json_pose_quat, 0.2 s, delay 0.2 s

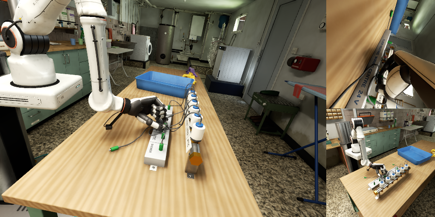R 646 -107 56, 86 -35 -38, 38 92 3, 0, tips 23 54 154, 26 81 157, 9 65 89, -15 61 79, -31 60 71. Base. Camera 538 -714 421, 12 90 -42, 99 -7 12
{"arm": {"position": [0.646, -0.107, 0.056], "rotation": [0.550, 0.170, 0.812, -0.099], "gripper": 0.000, "thumb": [0.023, 0.054, 0.154], "index": [0.026, 0.081, 0.157], "middle": [0.009, 0.065, 0.089], "ring": [-0.015, 0.061, 0.079], "little": [-0.031, 0.060, 0.071]}, "base": [0.000, 0.000, 0.000]}

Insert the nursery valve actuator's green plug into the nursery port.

{"arm": {"position": [0.645, -0.107, 0.045], "rotation": [0.551, 0.175, 0.810, -0.098], "thumb": [0.028, 0.081, 0.137], "index": [0.032, 0.054, 0.139], "middle": [0.009, 0.064, 0.089], "ring": [-0.014, 0.061, 0.078]}}
